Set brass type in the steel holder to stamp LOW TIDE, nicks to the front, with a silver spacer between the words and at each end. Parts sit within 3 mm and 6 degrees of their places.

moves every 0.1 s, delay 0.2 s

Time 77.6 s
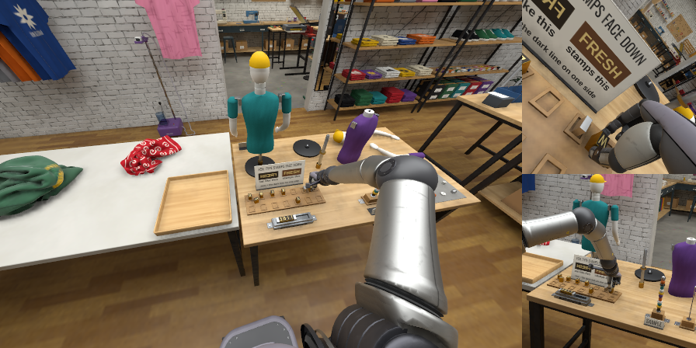C546 R559664380496600499493501600007t513525604i513552606m506537560r491534554e568568304

R495470493500486500500r500500498
R491471487500473500500m500500497r500500498
R491478483500462500500
R492483481501457500500t502518494m500500497r500500498
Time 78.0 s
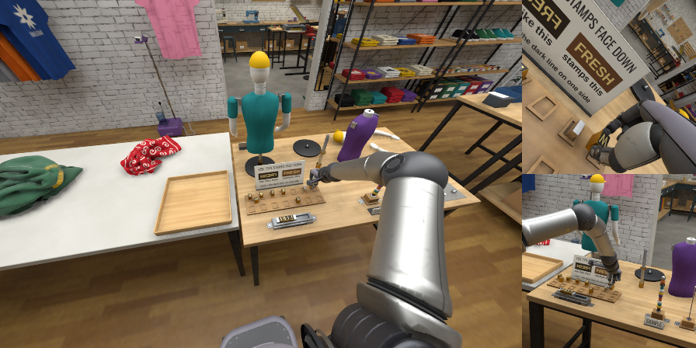C546 R558656378497600498480501598007t512525604i513552606m506537557r491534551e576566299

R492489480501454500500
R490492480501453501500
R489495480500453501500m500501498r500501498
R489497480500453501500
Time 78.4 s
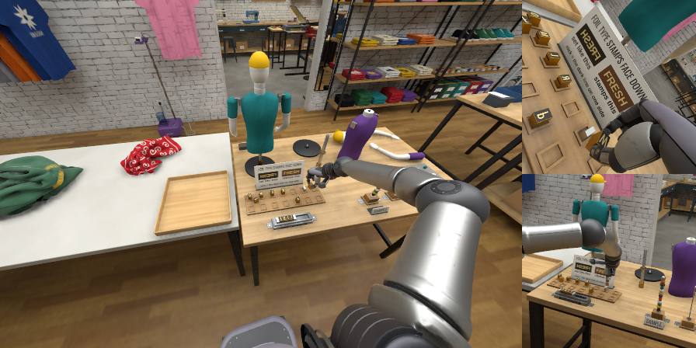C546 R554652372498600497434501575007t512525604i513552606m506537554r492534549e587577291

R489498480500453501500
R489498480500453500500
R488499480500453500500r500501499
R488499479500454500500
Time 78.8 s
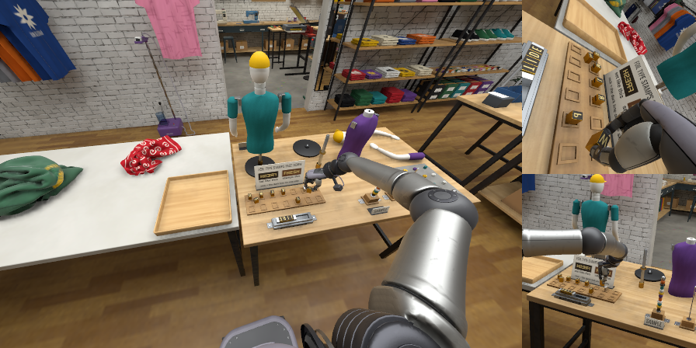C546 R552652366499600496407500536007t512525604i513552606m506538553r491535548e584581294

R488499479500454501500
R489499479500454500500
R489498480500454500500
R489499480500454500500
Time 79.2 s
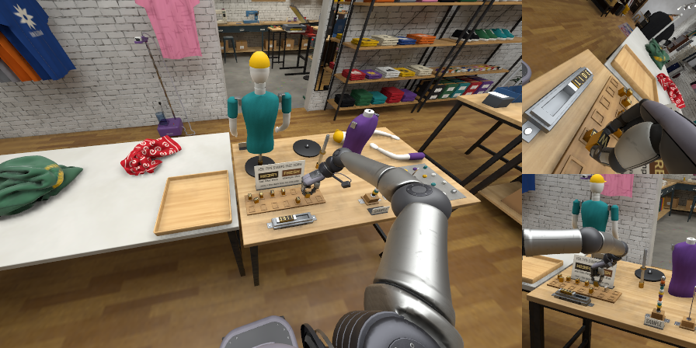C546 R548652359500600497401500483007t512525604i513552606m506538552r491536547e577582300

R489499479500454500500
R489499479499454500500e484500509
R489499479499454500500e485500508
R489500479499454500500
